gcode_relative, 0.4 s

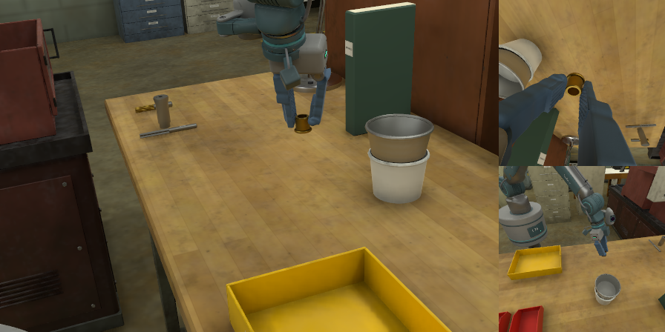R 768 7 167, 34 6 -94, -16 99 0, 23. Camera -52 -330 491, 80 42 -42, 43 -90 -7

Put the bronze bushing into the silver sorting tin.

G91 G1 X52.1 Y-66.7 Z17.9 A0.1 B0.3 C-10.5 S0.2
